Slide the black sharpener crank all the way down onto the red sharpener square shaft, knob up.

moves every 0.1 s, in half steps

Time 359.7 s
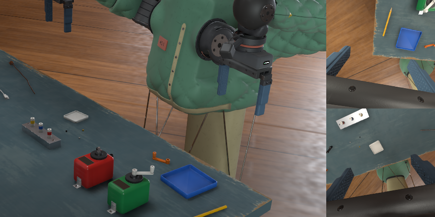C525 R431626652500600500439500579110e380591765 L555626531500600500439500579110e654592608

R500498504 L502496504500500500492
L494500510500504500500
L485506518500512500483
L465518531500518500500
L441532551500522500492
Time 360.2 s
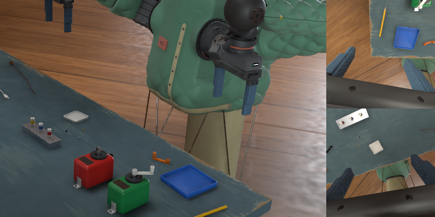C525 R431626652500600500439500579110e380591766 L549629536500600500447500585085e653593607

L428540560500524500500
L426540561498524501491
L427544563498524501500e466496475
L429544562501524502492e461490476
L429546562501524502500
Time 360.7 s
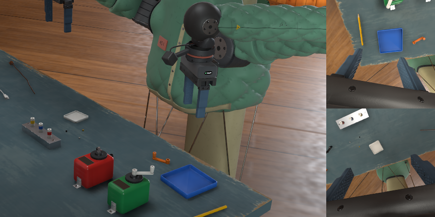C525 R431626652500600500439500579110e380591765 L529642552500600500468500595068e647593602

L428550560501526502491
L428550560501526502500
R501496502 L430552559501524502492
L432554558500524500500
L432556558500524500491
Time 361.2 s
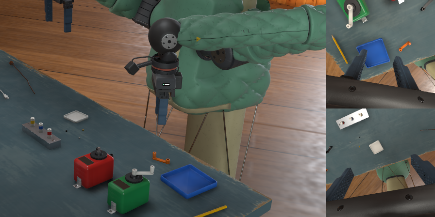C525 R431626651500600500439500579110e380591765 L512655566501600500488500599051e634589596

L432556558499524503500
L434558555499524503492
L438562553501524502500
L436566554501524502500
L438568553501526502500
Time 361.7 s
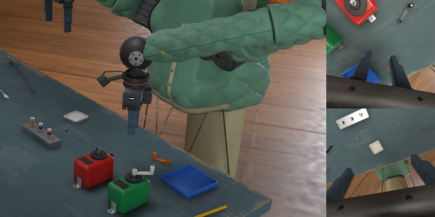C525 R431626652500600500439500579110e380591765 L493674581501600500513500599034e616583590

L439570552501526502500
L449564544499524503500
L459552534499524503500
L471538525501522502500
L484522516500516500500
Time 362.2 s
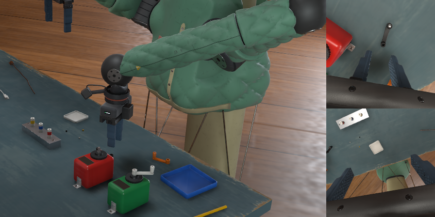C525 R431626652500600500439500579110e380591765 L481690590500600500534500594034e597581586

L491510509498510501500
hold
hold
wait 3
L502494504
hold
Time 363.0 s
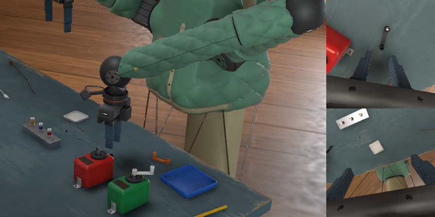C525 R431626652500600500439500579110e380591765 L481691591500600500537500593034e596581585

hold
hold
L497510504
L497524506502500499500
L497538506
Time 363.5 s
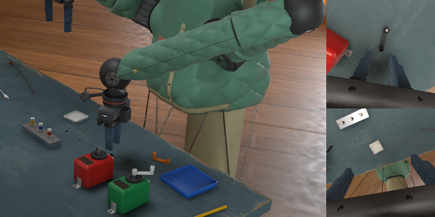C525 R431626652500600500439500579110e380591765 L481692591500600500537500593034e594582585

L496548505
L497540504
L500522504
hold
hold
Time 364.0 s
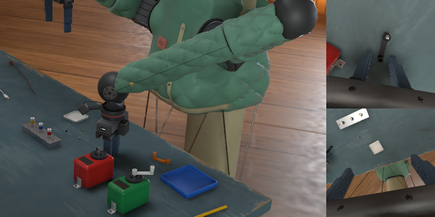C525 R431626651500600500439500579110e380591765 L480702592500600500537499593034e590584583

hold
L499498503500500500466
hold
hold
L501496502
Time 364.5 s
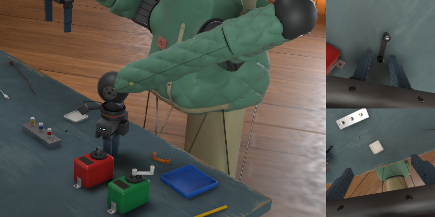C525 R431626652500600500439500579110e380591765 L480702592500600501537499593034e590584583

hold
hold
hold
hold
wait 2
L501482502
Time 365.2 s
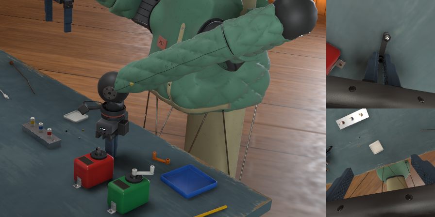C525 R431626652500600500439500579110e380591765 L480702592500600501537499593010e590584583

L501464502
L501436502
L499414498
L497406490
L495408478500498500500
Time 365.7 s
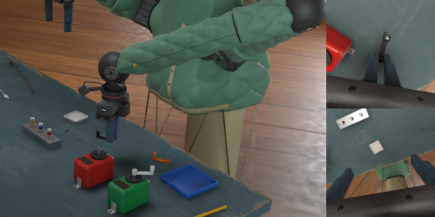C525 R431626652500600500439500579110e380591765 L480685591500600500537500593010e596580586

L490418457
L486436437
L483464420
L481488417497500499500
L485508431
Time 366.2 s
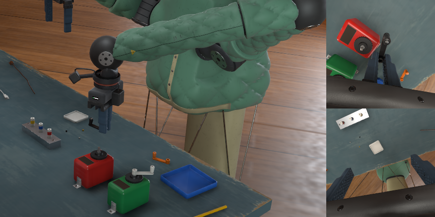C525 R431626651500600500439500579110e380591765 L475672573500600501536499593010e596579586

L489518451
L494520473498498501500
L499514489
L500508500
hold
